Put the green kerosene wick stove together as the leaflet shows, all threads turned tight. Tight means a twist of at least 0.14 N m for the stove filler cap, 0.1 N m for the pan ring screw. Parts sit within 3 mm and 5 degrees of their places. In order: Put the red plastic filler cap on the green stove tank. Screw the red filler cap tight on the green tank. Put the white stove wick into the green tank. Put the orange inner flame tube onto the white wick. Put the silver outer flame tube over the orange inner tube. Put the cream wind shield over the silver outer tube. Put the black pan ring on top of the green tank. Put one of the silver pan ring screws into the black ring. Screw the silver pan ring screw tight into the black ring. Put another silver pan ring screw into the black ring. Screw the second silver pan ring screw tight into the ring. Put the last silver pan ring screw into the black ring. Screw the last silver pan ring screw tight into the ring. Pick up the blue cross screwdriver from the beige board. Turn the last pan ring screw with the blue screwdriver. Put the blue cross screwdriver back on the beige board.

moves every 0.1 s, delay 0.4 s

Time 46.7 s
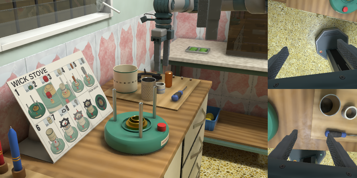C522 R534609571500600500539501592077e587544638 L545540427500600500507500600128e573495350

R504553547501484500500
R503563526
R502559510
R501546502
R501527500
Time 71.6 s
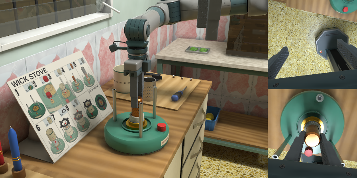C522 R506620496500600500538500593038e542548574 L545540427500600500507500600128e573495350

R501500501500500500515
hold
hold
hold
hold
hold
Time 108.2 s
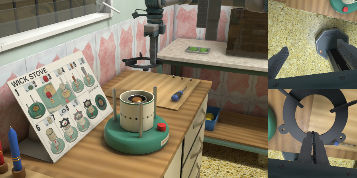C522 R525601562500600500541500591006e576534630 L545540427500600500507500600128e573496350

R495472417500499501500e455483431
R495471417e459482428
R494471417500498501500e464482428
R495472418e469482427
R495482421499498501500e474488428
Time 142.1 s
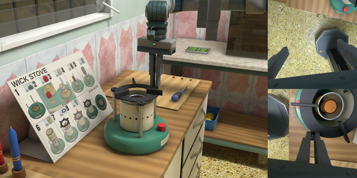C522 R523607510500600500422500563010e547539592 L545540427500600500507500600128e573495350

R502499501500580500497
R502499501499580500497
R502499501499580500500
R502499501499580500500e501506501
R502500501499580500500
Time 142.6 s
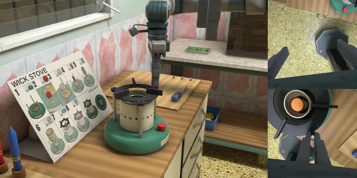C522 R523607510500600501516500599010e547541591 L545540427500600500507500600128e573495350

R502500501499576500500
R502499501500557500500
R502499501500534500500
hold
R502499501500505500497
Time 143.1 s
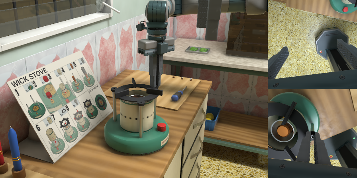C522 R523607510500600500597500526010e547543591 L545540427500600500507500600128e573495350

R502499501500501500497
R502499501500500500497
hold
hold
R502499501500500500510
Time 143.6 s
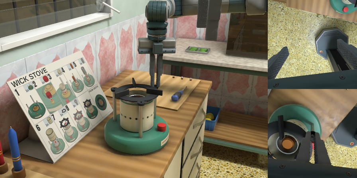C522 R523607510500600500600500505010e547544591 L545540427500600500507500600128e573495350

hold
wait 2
R500500501500487500500
R500500501500464500500
R501499501500442500500e499494499
R501499501500429500500
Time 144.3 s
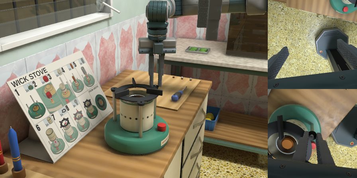C522 R523607510500600500600500505020e547544591 L545540427500600500507500600128e573495350

R501499501500423500500
R501499501500421500500
R501499501500420500500e499493499
R501499501500420500500
R502499501500420500500
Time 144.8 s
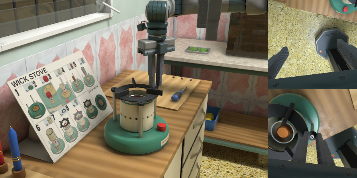C522 R523607510500600500575500566020e547542591 L545540427500600500507500600128e573495350

R502499501500420500500
R502499501500420500500
R501499501500420500500e499495498
R501499501500420500500
R501499501500420500500
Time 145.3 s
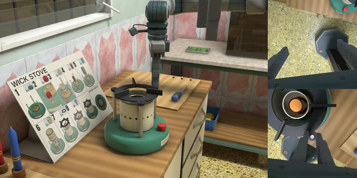C522 R523607510500600500469500595020e547540592 L545540427500600500507500600128e573495350

R501499500500420500500
R501499500500420500500e499495499
R501499501500420501500
R501499501500420501500
R501499501500420500500
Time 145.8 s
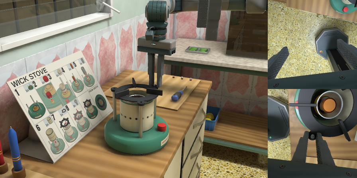C522 R523607510500600500405500530020e547539592 L545540427500600500507500600128e573495350

R501499501500420500500e499495498
R501500501500420500500
R501499501500420500500
R501499501500420500500
R501499501500420500500
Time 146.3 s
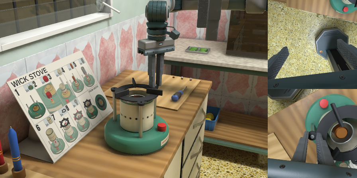C522 R523607510500600500435500424020e547537591 L545540427500600500507500600128e573495350

R501499501500432500500
R501499501499455500500e500497500
R502499501499477500493
hold
hold
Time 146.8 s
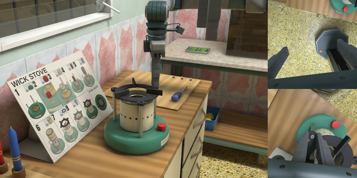C522 R523607510500600501522500402020e547536591 L545540427500600500507500600128e573495350

R501500501500499500495
hold
hold
R501500501500513500500
R501500501500536501497
